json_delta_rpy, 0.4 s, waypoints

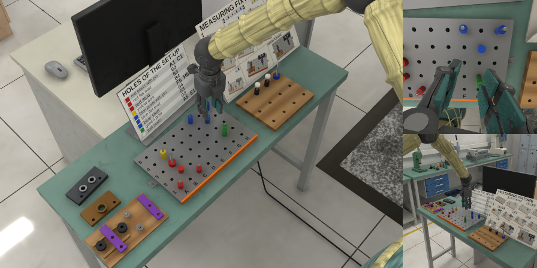R 848 -239 142, 1 1 -100, -18 -98 -1, 38. Camera 136 357 1212, 48 -38 -79, -64 -77 -3

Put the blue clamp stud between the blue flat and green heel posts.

{"arm": {"position": {"x": 16.7, "y": -144.2, "z": 0.3}, "rotation": {"roll": -0.4, "pitch": -0.2, "yaw": 6.1}}}
